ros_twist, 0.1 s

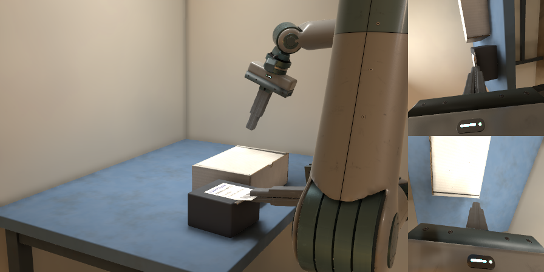R 714 71 148, 30 21 -93, 75 54 37, 0. L 367 255 81, 85 50 -18, -15 -9 -98, 0. Base. Camera -422 738 412, 89 -41 -22, -42 -91 0

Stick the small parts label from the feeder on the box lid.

right_twist: {linear: {x: 0.000, y: 0.000, z: 0.000}, angular: {x: 0.00, y: 0.00, z: 0.00}}
right_gripper: {position: 0.000}
left_twist: {linear: {x: -0.043, y: -0.023, z: 0.132}, angular: {x: 0.00, y: 0.00, z: 0.00}}
left_gripper: {position: 0.000}
cmd_vel: {linear: {x: 0.000, y: 0.000}, angular: {z: 0.00}}
